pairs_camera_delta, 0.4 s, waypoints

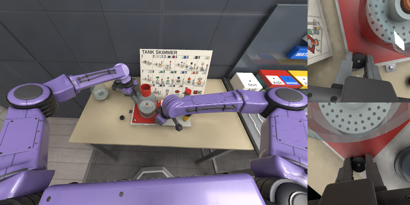R 29 98 628, -24 40 88, 63 -62 46, 26. L -106 -19 710, 29 66 70, -39 75 -54, 25. Base. Head -3 54. Camera 1383, 0 -59 -81

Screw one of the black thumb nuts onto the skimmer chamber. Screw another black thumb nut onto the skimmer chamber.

R: position x=+0 y=+0 z=+0 rotation rx=+0.4 ry=+5.6 rz=+7.1 grip=-26 | L: position x=+0 y=+0 z=-1 rotation rx=+0.0 ry=+5.3 rz=+7.2 grip=-24 | head pan=+0.1 tilt=+0.0
